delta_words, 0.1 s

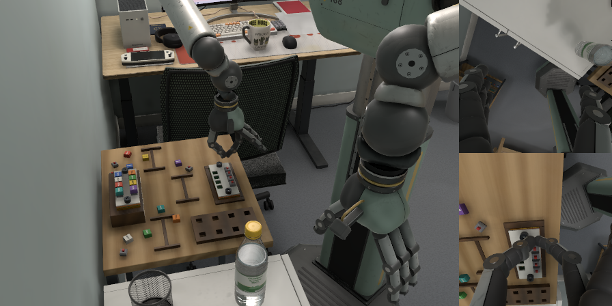R -4 753 1002, 0 100 0, 97 0 23, 0, tips 0 -8 145, 23 100 131, 0 5 146, -23 101 131. L 200 534 459, 0 100 0, -65 0 76, 126, tips 0 76 145, 23 -74 147, 0 -74 147, -23 -74 147. Camera 1629, 0 60 80, 100 -1 0

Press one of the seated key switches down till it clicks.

R right 4 down 3 near 18t500507497i500494505m500489495r500494505 L right 0 tipaway 0
